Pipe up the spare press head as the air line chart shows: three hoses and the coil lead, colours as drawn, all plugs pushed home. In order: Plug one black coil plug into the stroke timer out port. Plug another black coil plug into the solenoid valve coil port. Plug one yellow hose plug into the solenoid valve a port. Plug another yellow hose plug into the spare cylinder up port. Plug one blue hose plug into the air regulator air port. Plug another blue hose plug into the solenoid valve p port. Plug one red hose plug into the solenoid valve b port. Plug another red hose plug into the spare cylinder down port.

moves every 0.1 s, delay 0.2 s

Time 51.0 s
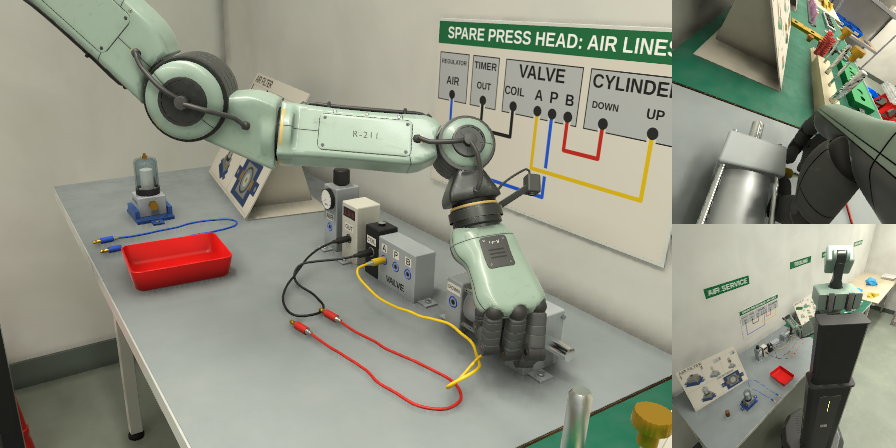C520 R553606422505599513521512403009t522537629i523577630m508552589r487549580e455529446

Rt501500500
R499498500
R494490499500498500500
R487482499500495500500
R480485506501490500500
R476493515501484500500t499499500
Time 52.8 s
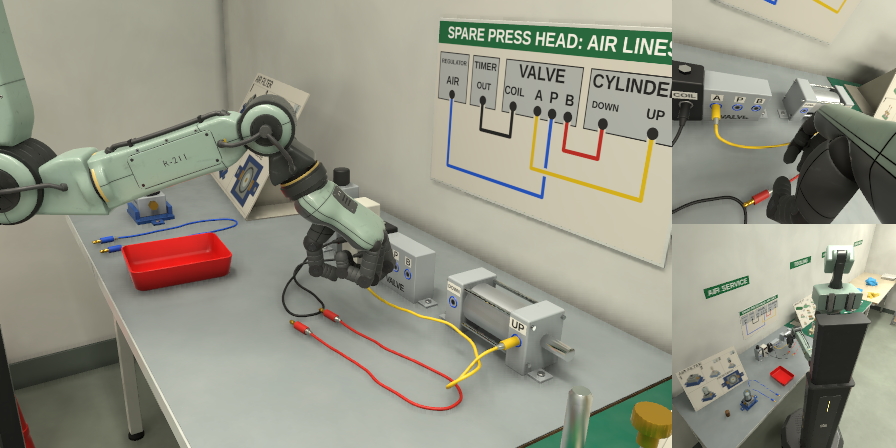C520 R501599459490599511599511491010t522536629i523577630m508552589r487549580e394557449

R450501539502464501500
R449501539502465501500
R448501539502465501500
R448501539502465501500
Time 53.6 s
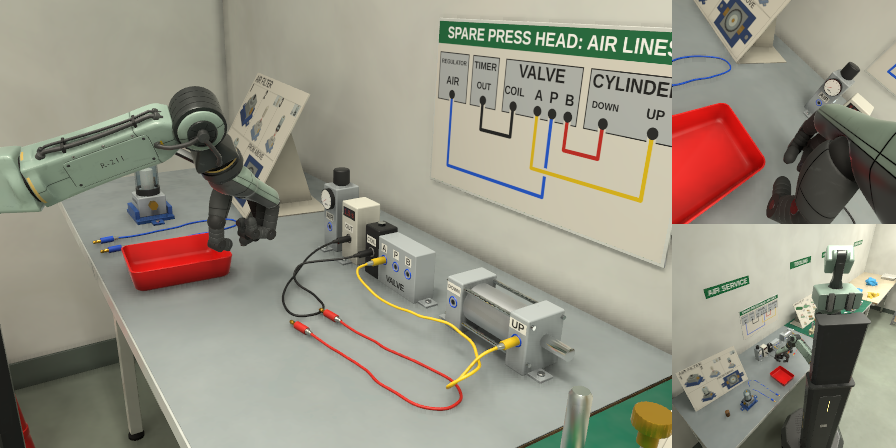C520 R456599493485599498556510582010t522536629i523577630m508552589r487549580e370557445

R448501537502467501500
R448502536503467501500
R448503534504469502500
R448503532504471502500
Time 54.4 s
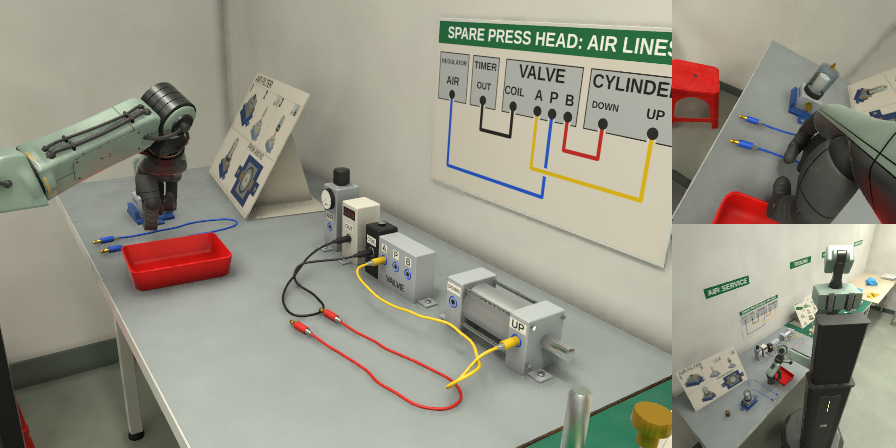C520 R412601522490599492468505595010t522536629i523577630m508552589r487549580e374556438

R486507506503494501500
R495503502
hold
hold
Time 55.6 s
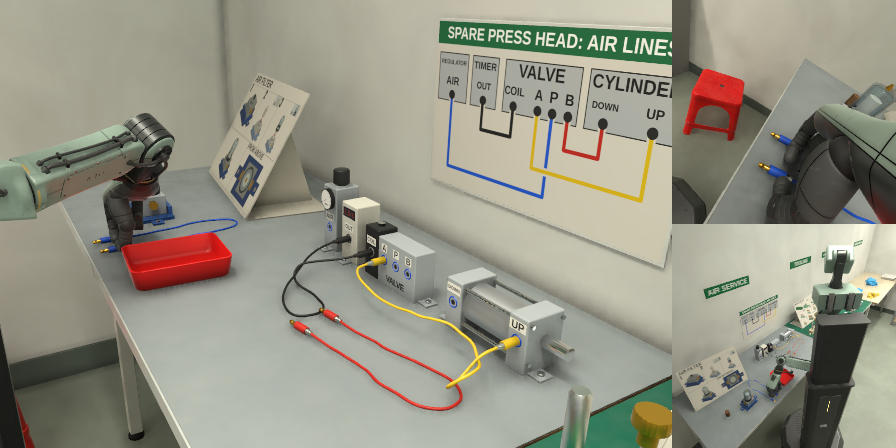C520 R397613527490599494453500588010t522536629i523577630m508552589r487549580e375556434

R500502500i500495500
R500502500i500495500
Ri500495500
R500502500t500502500i500495500
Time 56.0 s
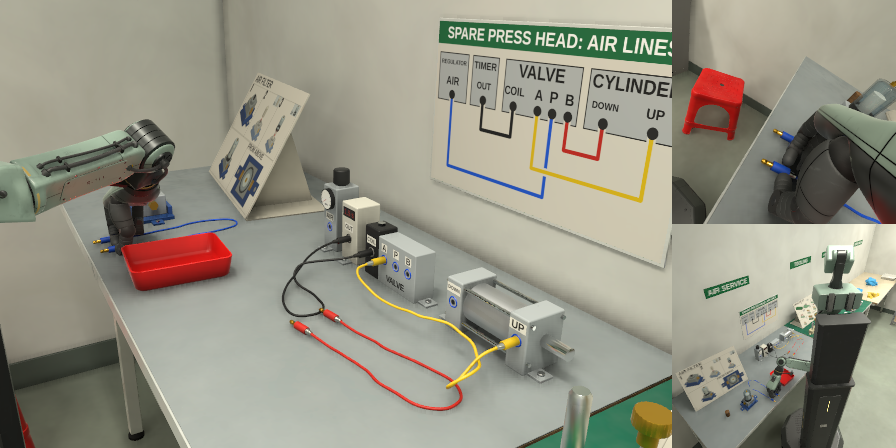C520 R397615527489599495453500588002t522541628i524571630m508552589r487549580e375556434

R500503500t500499500i500499500
Rt501506497i501494497m500500498r500500498
Rt502514493i503488492m500499496r500500496
Rt503519491i504483490
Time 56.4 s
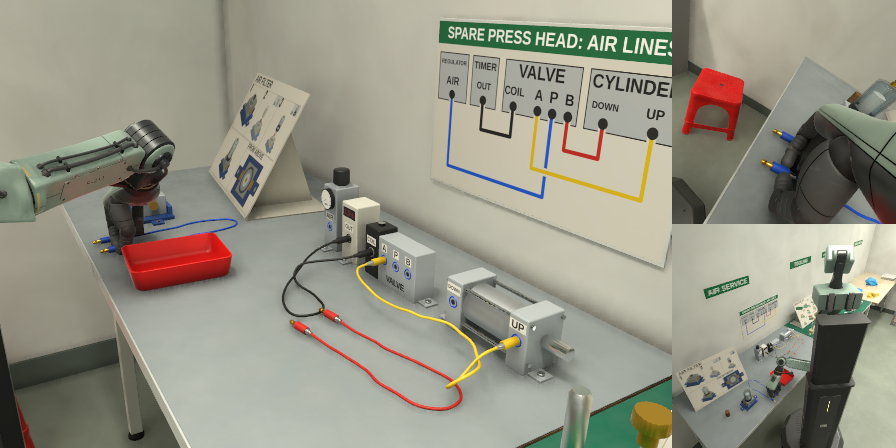C520 R397615527489599495453499588000t522541628i525568630m508552589r487549580e375556434

Ri503485491m500500496r500500496
Ri502483491m500500496r500500497
Rm500500496r500500497
R500500500m500500496r500501497
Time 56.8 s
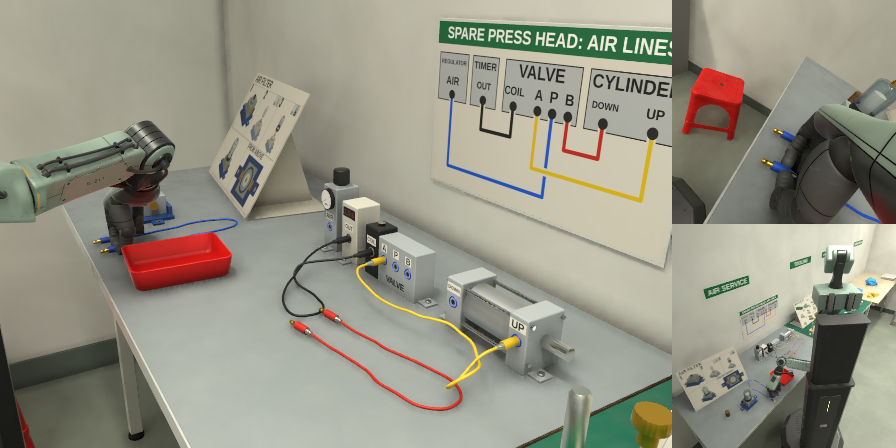C520 R397616527489599495453499588000t522544627i525567629m508552584r487549575e375556434

R501490499498503499500t502517491m500500496r500501497
R505479499497508499500
R513478499497519500500t503518490m500501497r500501497
R521482499496530501500
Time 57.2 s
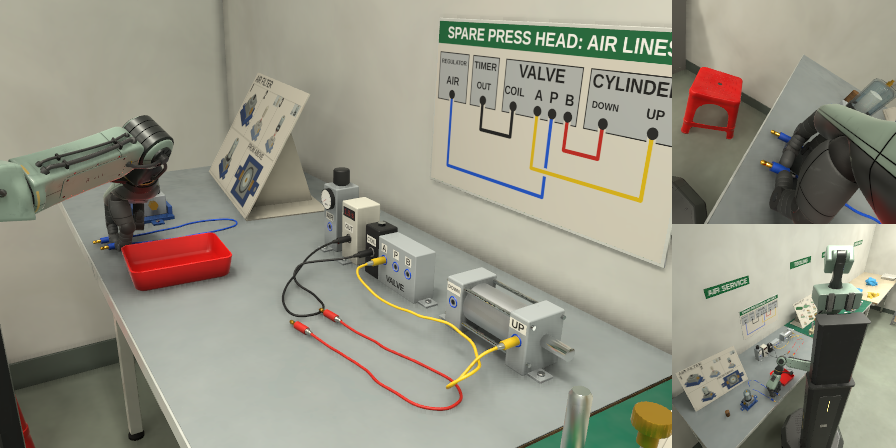C520 R398612527490599494456501590000t522543628i526566630m508552579r487550571e375556433

R526486499497535503500
R529489499498538503500i502483489m500501499r500501499
R530492497499539503500
R532493496500538503500
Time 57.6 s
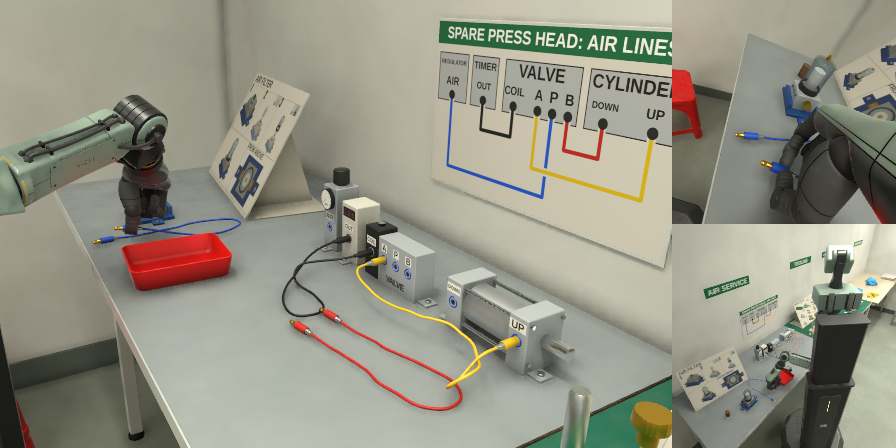C520 R407605526484599495500505600000t522543628i526566630m508553577r487551568e372555430

R533494496501537503500
R534495496501537503500
R534496495502537503500
R534497495502536502500
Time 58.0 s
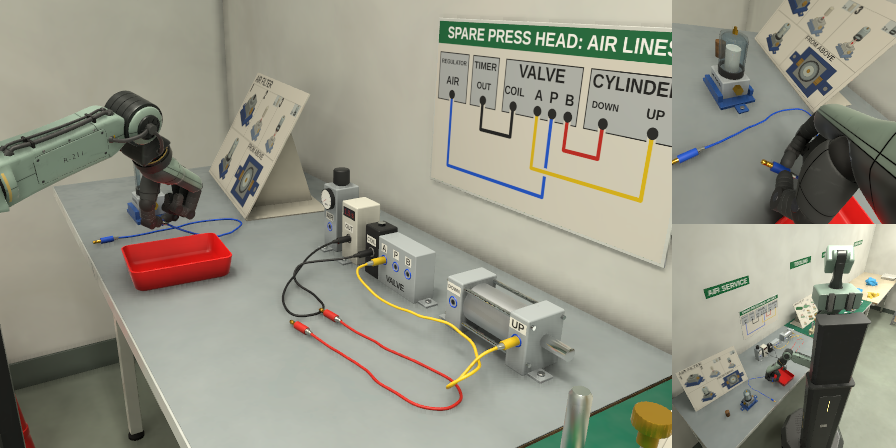C520 R421602525477597507554507584000t522543627i525566630m508554576r487551568e367554427

R533498495503535501500
R533498495503534501500
R533498495503534501500
R532498496503534500500
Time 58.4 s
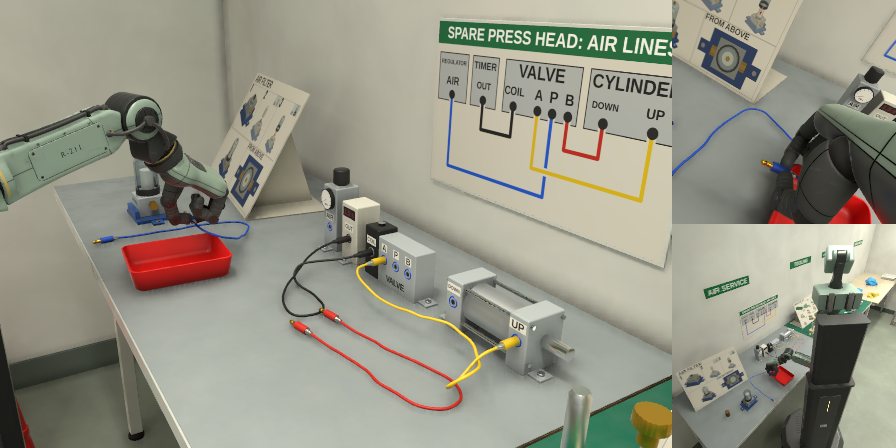C520 R435600523481596522589508544000t522543627i525566630m508554576r487551568e367554427

R531499495503534500500
R531499495503535500500
R531498495502535499500
R531498496502537499500
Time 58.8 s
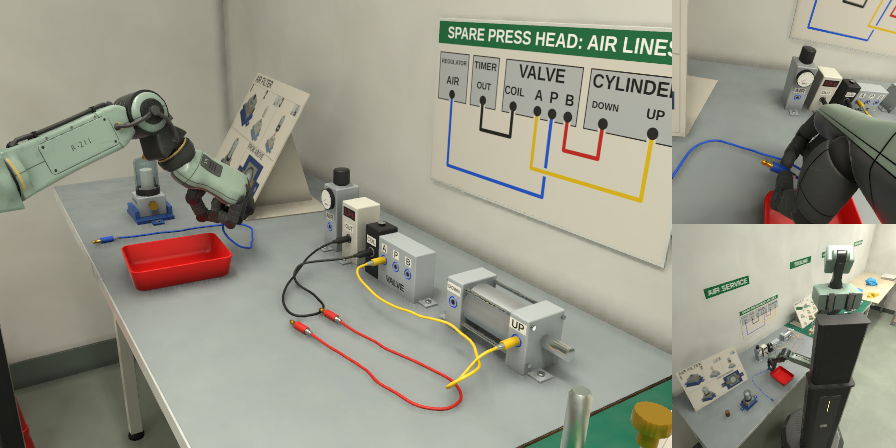C520 R450599521494594535599509495000t522543627i525566630m508554576r487551568e371555430

R530498496503538499500
R528498496503537499500
R526498495503536499500
R524498496502533499500
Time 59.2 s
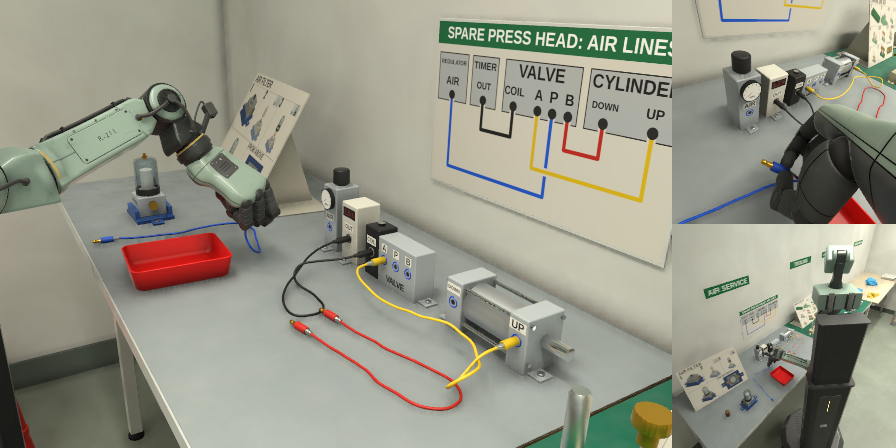C520 R464598519515591538582510443000t522543627i525566630m508554576r487551568e379557440

R521499497501528499500
R517501499501522499500
R514502500500516499500
R508501500500509500500
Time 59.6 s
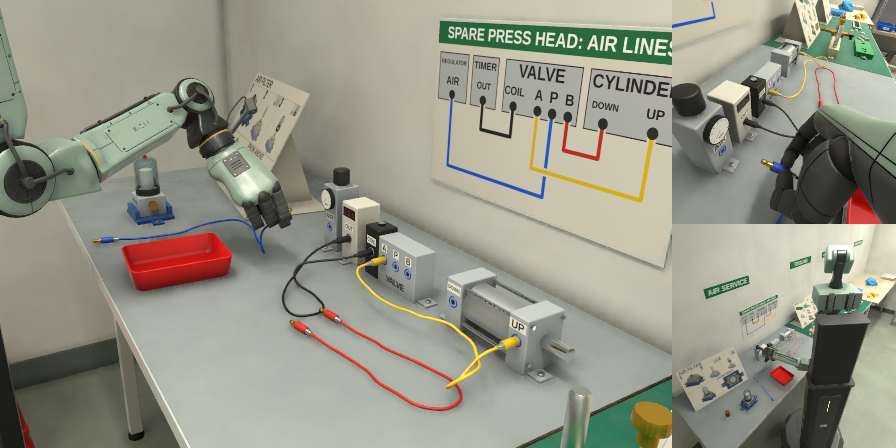C520 R475597517532590530548512413000t522543627i525566630m508554576r487551568e388557454

R503500500
hold
hold
R508507505497499506500
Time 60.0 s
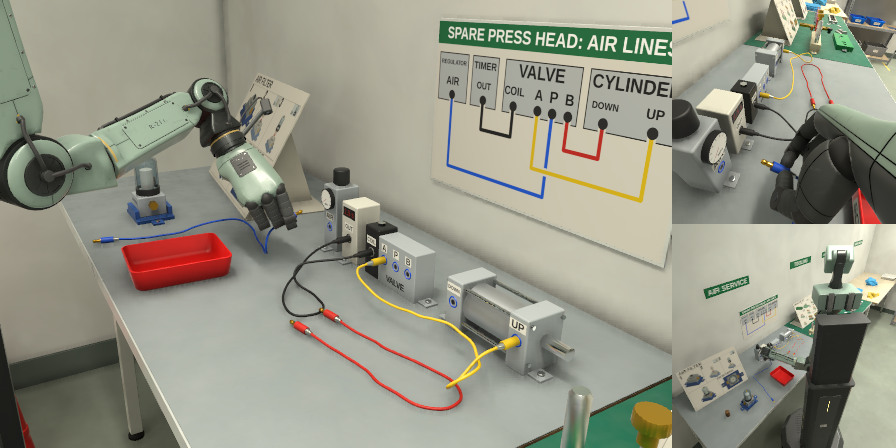C520 R478598517536589527538512408000t522543627i525566630m508554576r487551568e393557460

R516513510495498511500
R520515513494497514500
R520515512494497514500
R518510510496498510500
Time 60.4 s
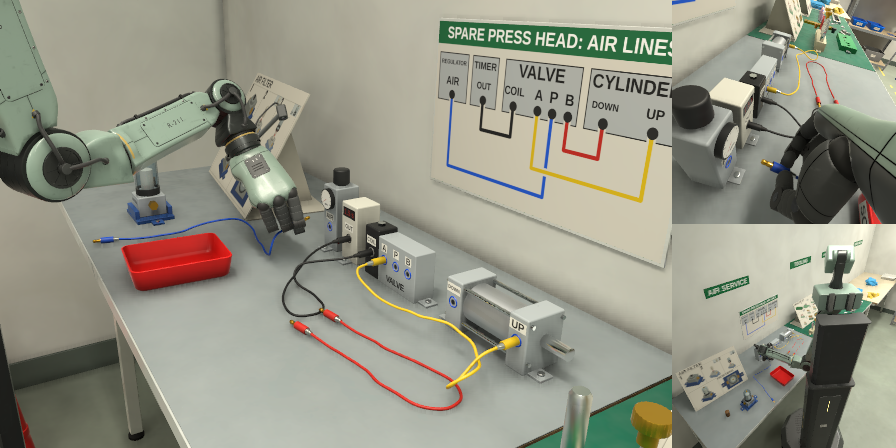C520 R482602520525594523538512408000t522543627i525566630m508554576r487551568e397555465

R515505508498498506500t504517491
R512501507499499504500
R509499505499500503500
R505499503
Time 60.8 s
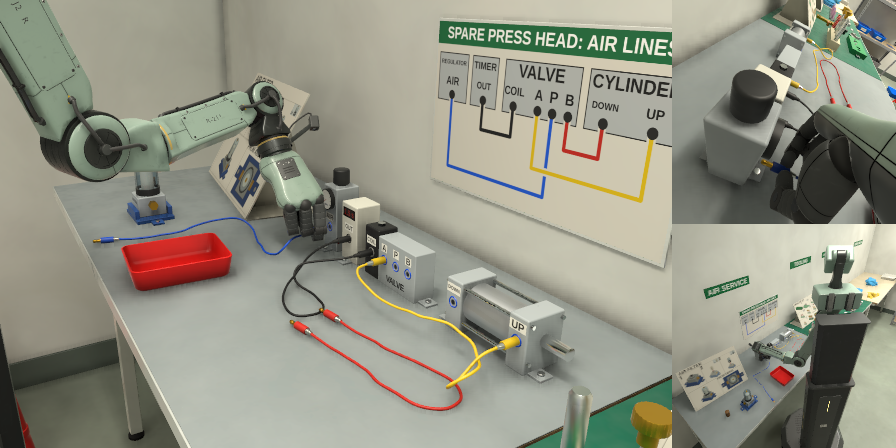C520 R489606524511598518540513409000t522543628i525566630m508554576r487551568e408551475

hold
hold
R501500501
R503500502500501499500
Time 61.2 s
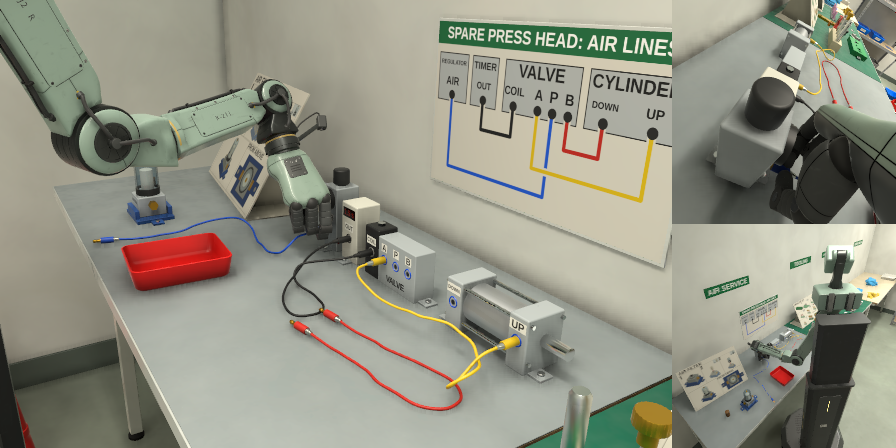C520 R491606525509598517539513409000t522543627i525566630m508554576r487551568e411549478

R505499504500503497500
R507498506501504495500
R509498507502504495500
R509498507502505494500
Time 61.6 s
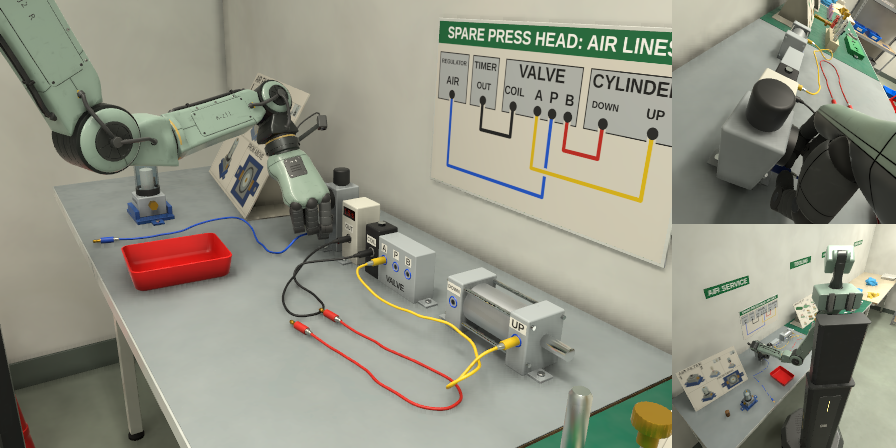C520 R492606526512598517537512408000t522543627i525566630m508554576r487551568e412549479

R511498508503505493500
R513498509502504494500t505517490
R514498510501504497500
R512498509
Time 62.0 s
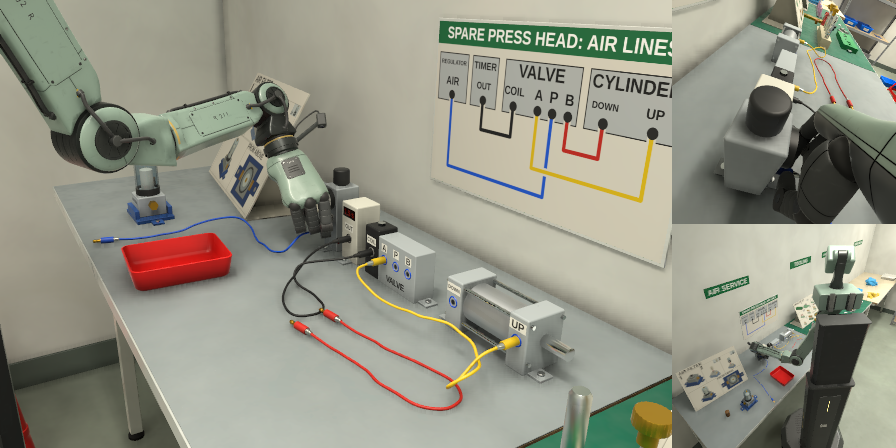C520 R493606527521596519531511406000t519544627i525566630m508554576r487551568e412549479

R511498508
hold
hold
R502499502
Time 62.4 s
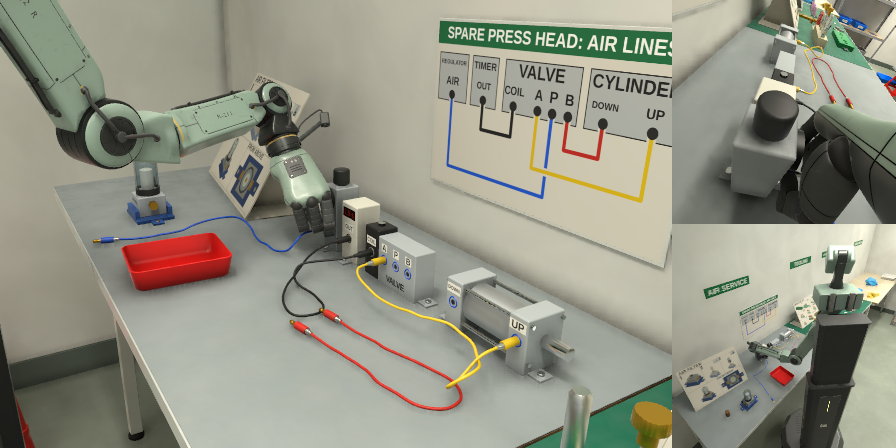C520 R495606527523596518528511405000t516545627i525567630m508554576r487551568e413548481

R497500497500500500500t507512494i503487492
R496500497t502505498i501495498
Rt498501499i500501500
Rt498500499
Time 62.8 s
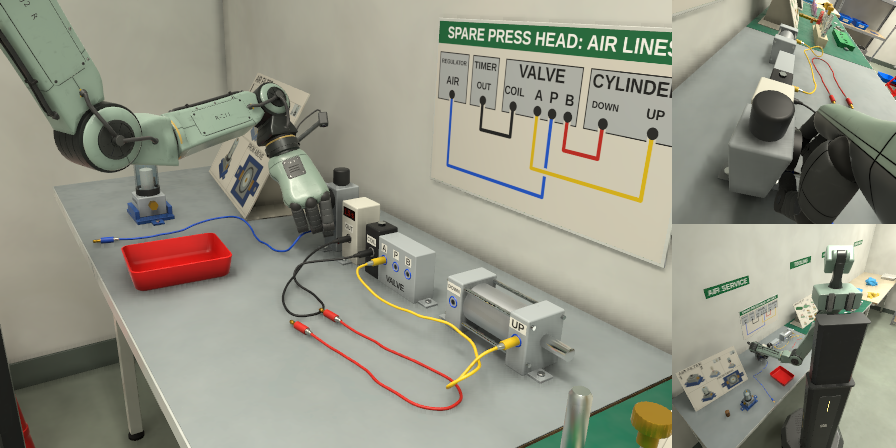C520 R494606527523596518528511405000t518543627i525566630m508554576r487551568e412549480

Rt499500499i500501500
Rt500499500i500501500
Rt499497500i499503500
Rt501492502i498509500m500499504r500499503
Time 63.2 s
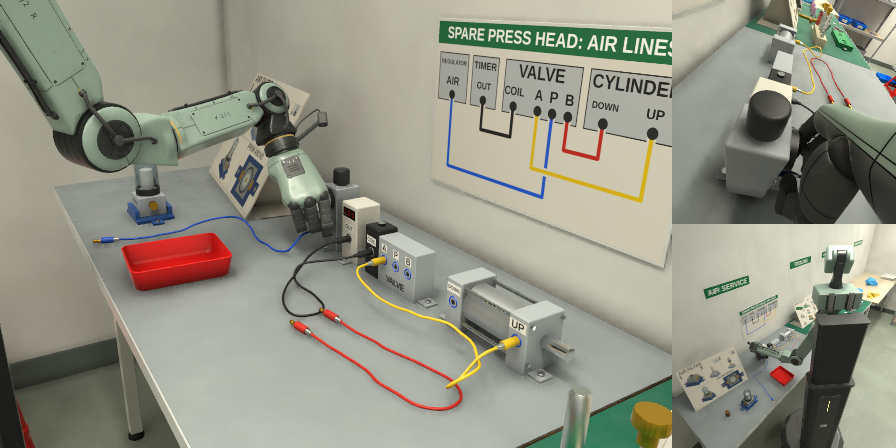C520 R494605527523596518528511405000t516542627i525568630m508554576r487551568e412549480

Rt504491503i498509500m500499508r500498507
Rt505496501i499505500m500498509r500497508
Rt504501500i500501500m499500507r500498507
Rm499500505r500499505
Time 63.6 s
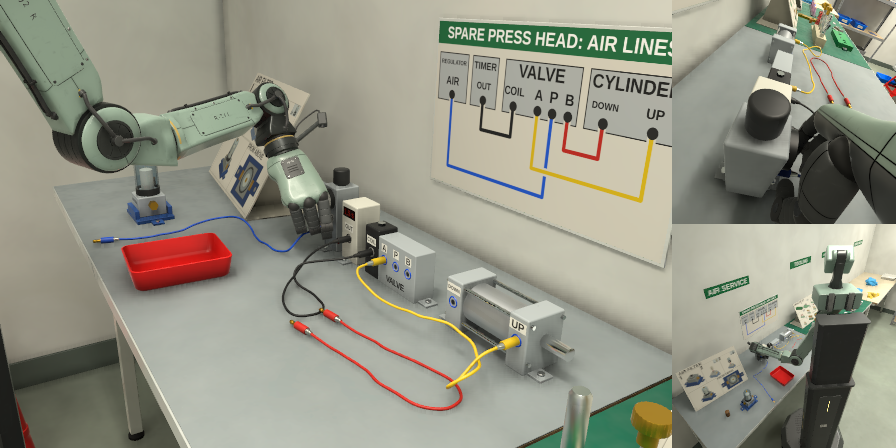C520 R494606526523596518528511405011t519534629i523577630m508552582r487550573e411549479

Rt501501500r500500503
Rt501500500m500500502
Rr500500501
R499499499
R492491496500497500500m500501501
R483483494500493501500
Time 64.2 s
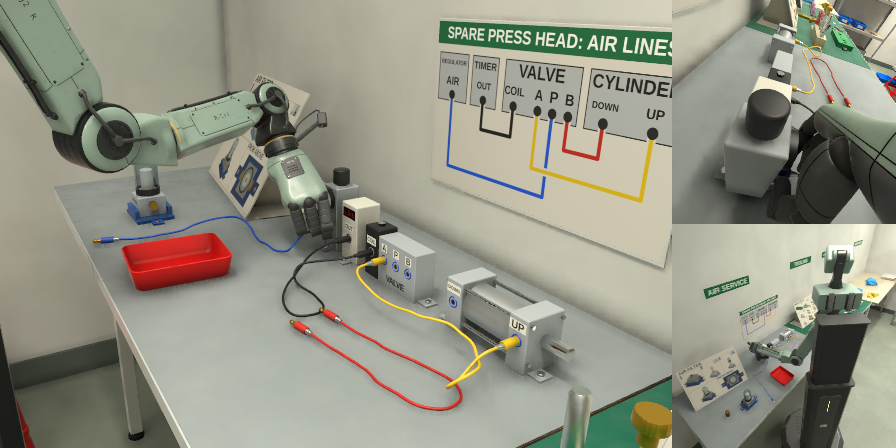C520 R494606526523596518528511405009t522536629i524577630m508552589r487548579e411549479

R471485496499482501500
R462492499498470501500
R459498501498463501500
R459501503498461500500
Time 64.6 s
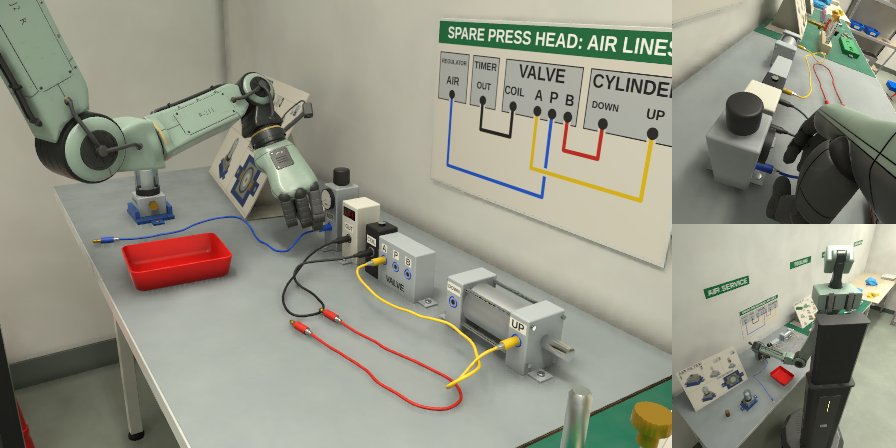C520 R486600525519596520541511410010t522536629i524577630m508553589r487548580e405553473

R459502505498460500500
R459501505498460500500
R458501505498461500500
R458501505498461499500
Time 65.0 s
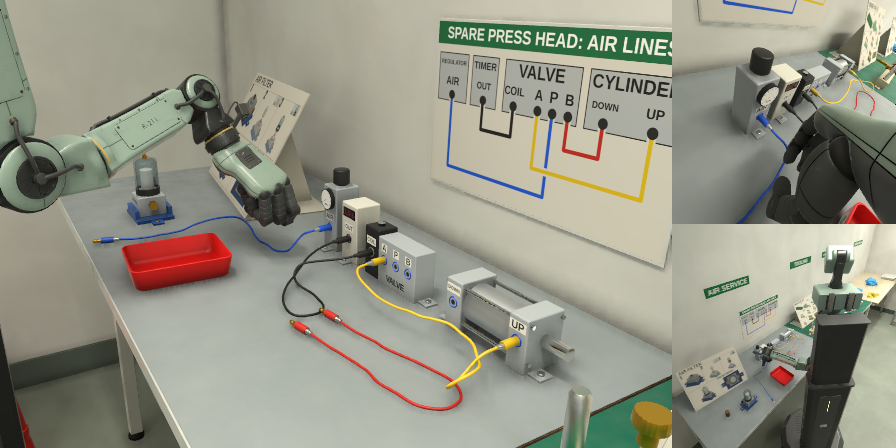C520 R468600527505597524584508447010t522536629i524577630m508553590r487548580e389557455

R458502505499460499500
R459502506499460499500
R459501506499460499500
R458501506499461499500
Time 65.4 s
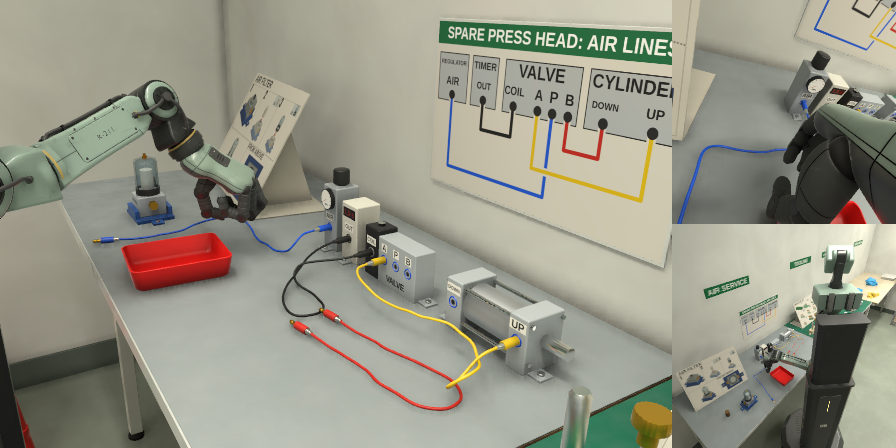C520 R449601529493598519600506503010t522536629i524577630m508553590r487548580e379557439

R458501506500461499500
R459501506501462499500
R460502506501462498500
R459502506501462498500
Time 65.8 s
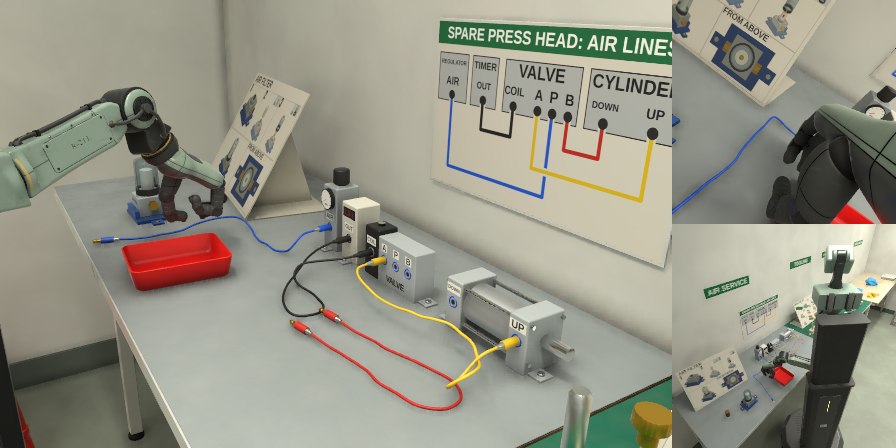C520 R430601531487599510581504559010t522536629i524577630m508553590r487548580e374555429

R460501507501463499500
R460501507501464499500
R463501506501467500500
R468502505501471500500
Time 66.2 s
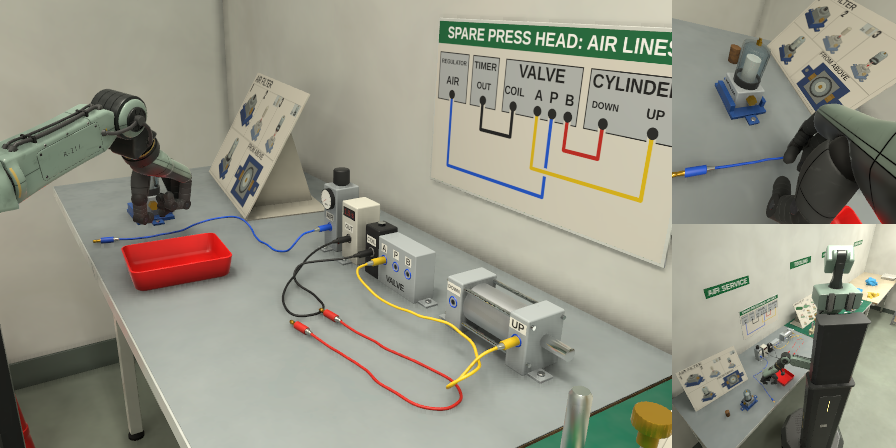C520 R412602534488599503536502593010t522536629i524577630m508553590r487548580e373554426

R476504504501477500500
R482507503501483501500
R490505502501490501500
R496502500
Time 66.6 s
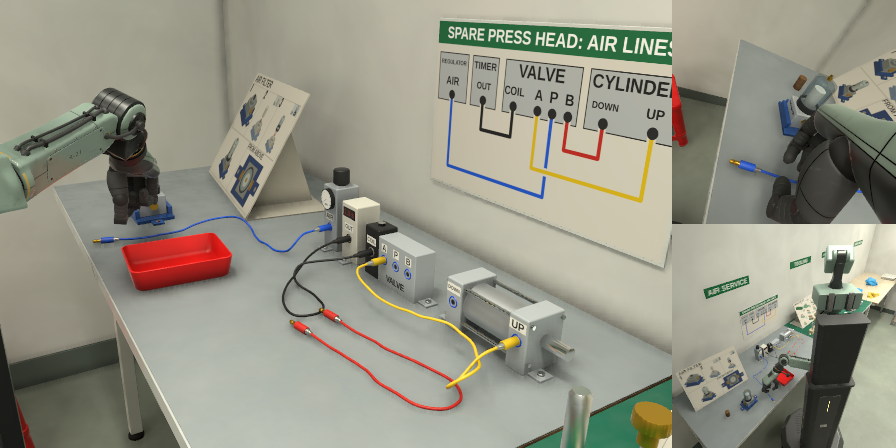C520 R398603536490599499493500600010t522536629i524577630m508553590r487548580e376555429

hold
R500500500
hold
R495505502
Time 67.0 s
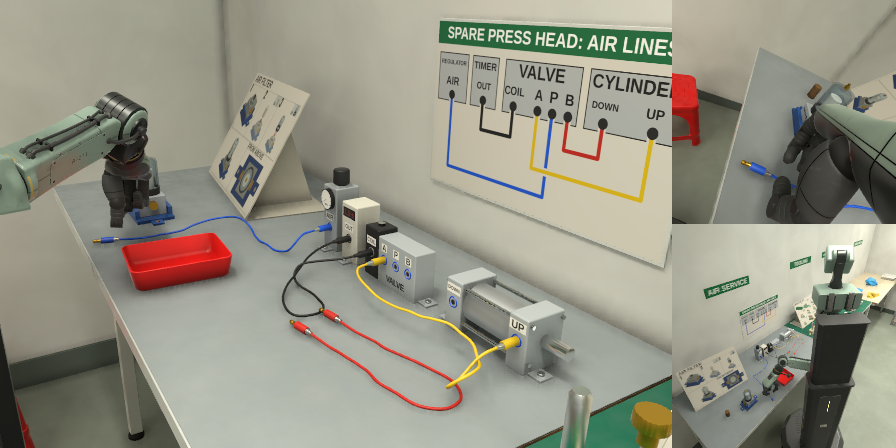C520 R396604536489599499484499599010t522536629i524577630m508553590r487548580e376555429

R490512503499499500500
R488516503
R489517503500499500500
R492516502
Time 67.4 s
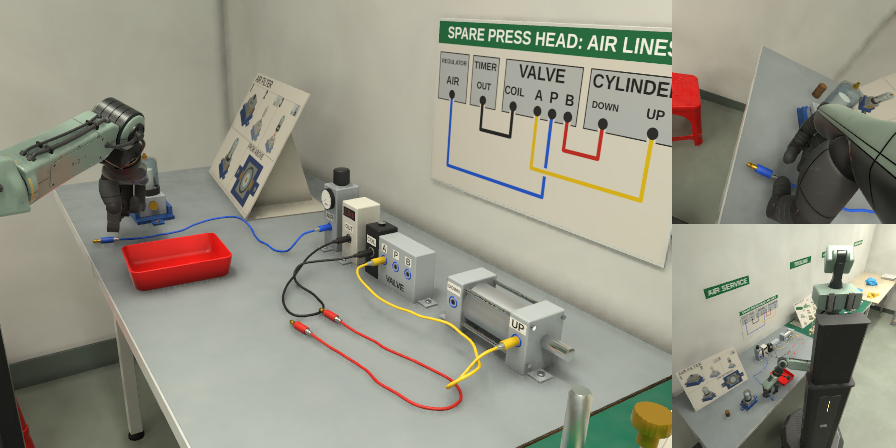C520 R393608537489599498484500599010t522536629i524577630m508553590r487548580e377555429

R497513501t500501500i500499500
R500509500t500504500i500496500
R500505500i500495500
R500503500t500503500i500495500
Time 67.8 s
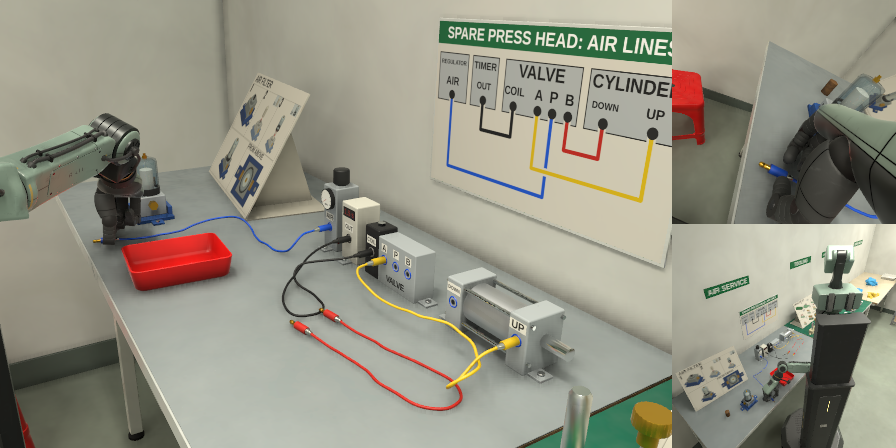C520 R390614538489599498483501599009t522536629i524576631m508553590r487548580e378555429

Rt500502500i501495500
R500502499i501495500
Rt500502500i501495500
R500502500t500498500i500495500
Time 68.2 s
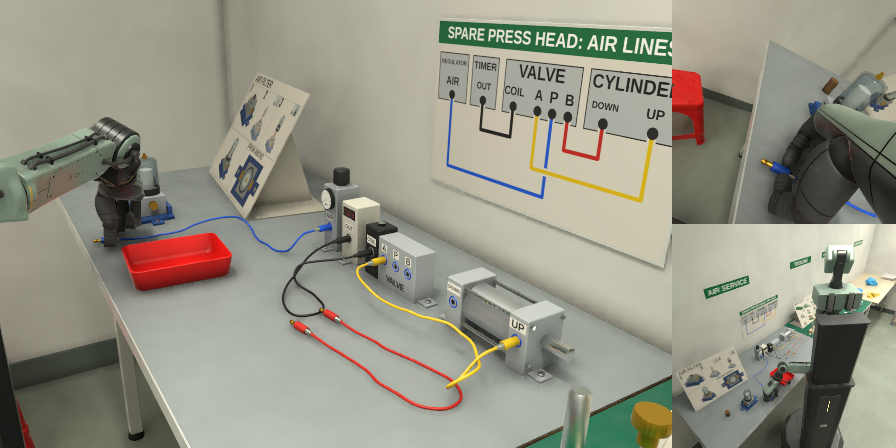C520 R390615538489599498483500599002t522540629i524570631m508553590r487548580e378555429

R500503500t501504498i501496498m500500499r500500499
Rt502512494i502490494m500500496r500500497
Rt502520490i503485490r500500496
Rt502518491i503485490m500500496r500500496
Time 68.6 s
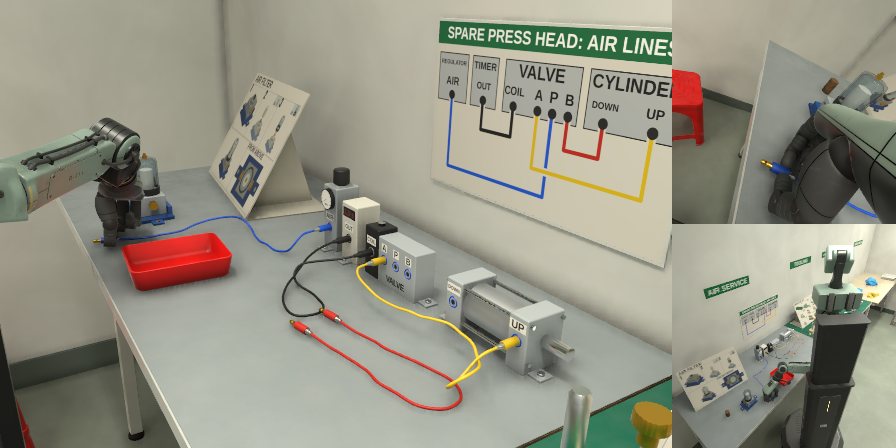C520 R390615538489599498483500599000t522541628i525567630m508553589r487548579e378555429

Rt502518491i503483490m500500496r500500496
R500501499m500500496r500500497
R503492499m500500496r500501497
R507481498499502501500m500500496r500501497
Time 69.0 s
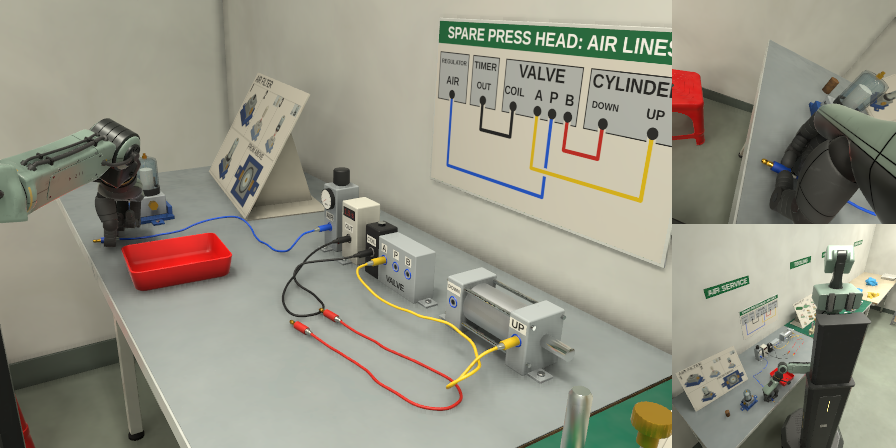C520 R390615538489599498483500599000t522543627i525566629m508553583r487548574e378555429

R521476494498509502500
R538477489497516503500t503518491m500500497r500501497
R550482484496522505500m500501497
R555486481495526505500
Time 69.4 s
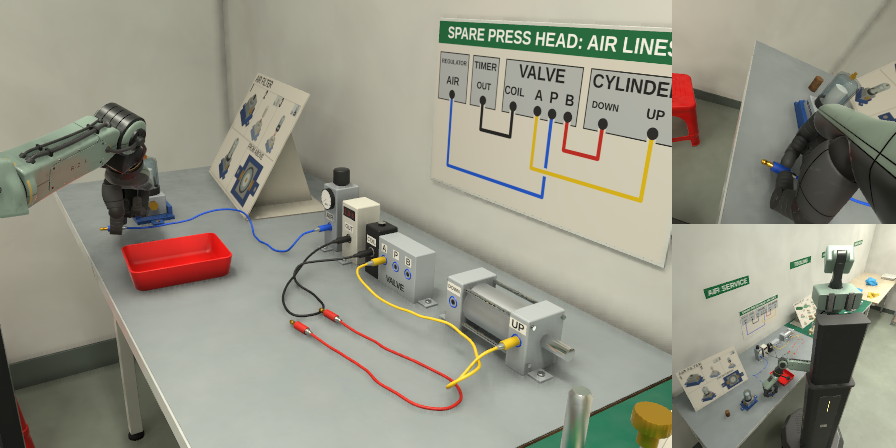C520 R397608535487599498492501600000t522543627i525566630m508553579r487549570e376555429

R556490477495531505500r500502499
R555492475496535506500
R553494473496537507500
R551496472497537507500
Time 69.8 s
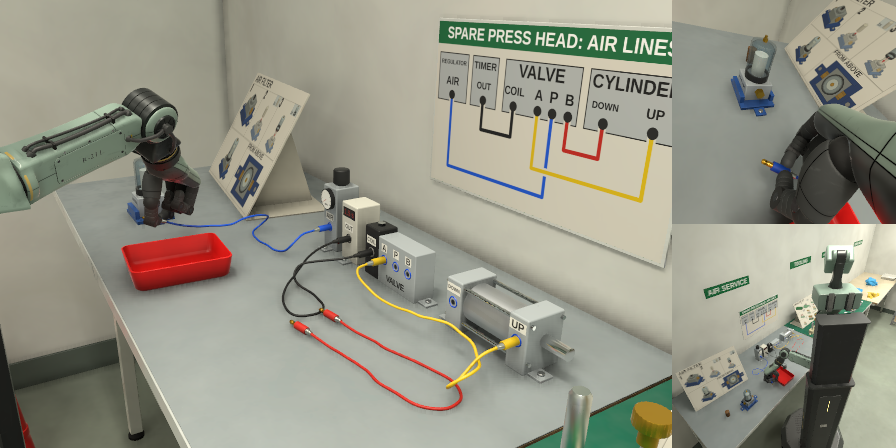C520 R420602526476597500534508594000t522544628i525566630m508554576r487551568e371555433

R548497472498538507500
R546498473499538507500
R545498472500538506500
R544499472501539506500
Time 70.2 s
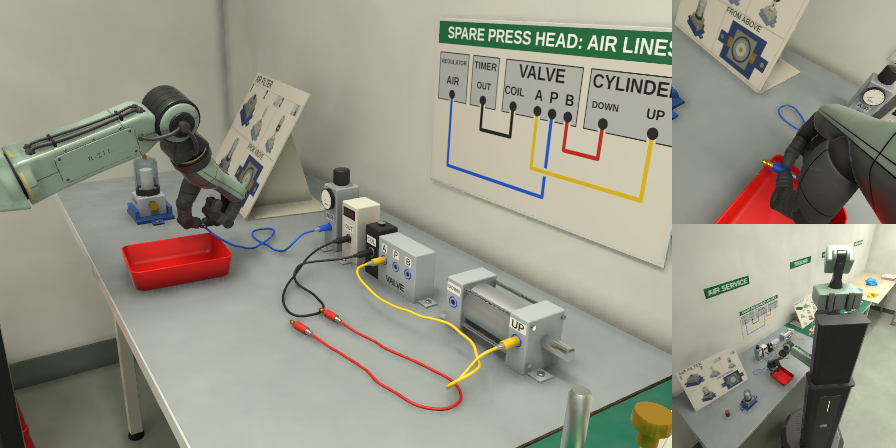C520 R442599515468594514578517561000t522544628i525566630m508554576r487552568e368556437

R543499472502539505500
R542499472503539505500
R542499472504539504500
R542499472504539503500
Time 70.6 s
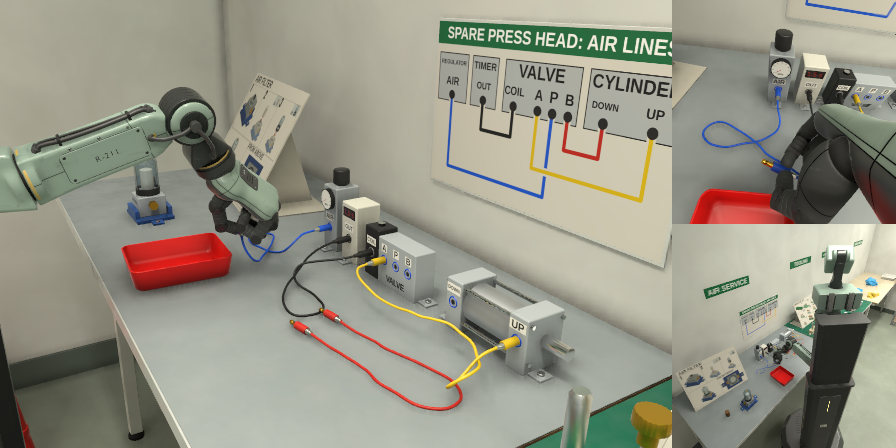C520 R461598503473589536596526509000t522544628i525566630m508554576r487552568e369556441

R542499471504539503500
R542499470504539502500
R541499469503537502500
R538499469502535502500
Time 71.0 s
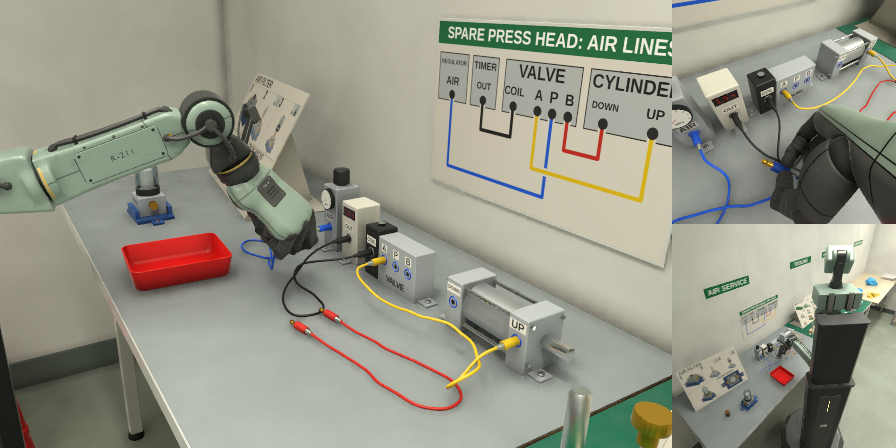C520 R480598491494585553584533456000t522544628i525566630m508554576r487552568e374557445

R535499470500532501500
R530500472499528501500
R524501477499522501500
R519503484499516501500
